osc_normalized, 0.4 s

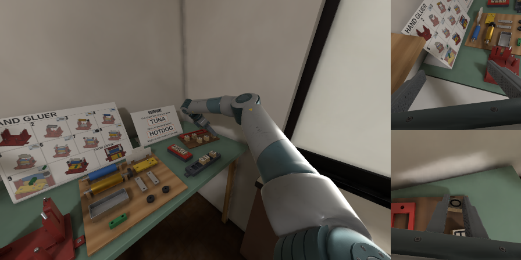R 676 -635 40, -20 -63 -75, -96 30 0, 27. L 611 371 324, 42 -61 -67, -86 -50 -7, 128. Base. Head -38 25. Camera 128 -56 435, 71 -55 -43, -61 -79 0

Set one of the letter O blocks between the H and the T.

[-0.028, 0.027, 0.202, 0.000, 0.003, 0.016, 1.00, 0.000, 0.000, 0.000, 0.000, 0.000, 0.000, -1.00, 0.000, 0.000, 0.000, 0.000, 0.000]
